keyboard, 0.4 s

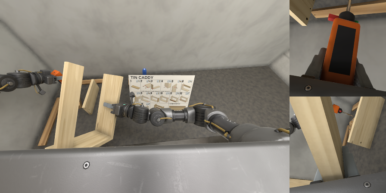R -208 527 273, -90 22 37, 38 79 48, 18. L -563 542 497, 31 64 71, -92 1 39, 42. Base. Camera 764, 0 85 53, 100 0 0

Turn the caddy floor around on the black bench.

R> a8 f1 s38 k25 j6 x17 L> x10
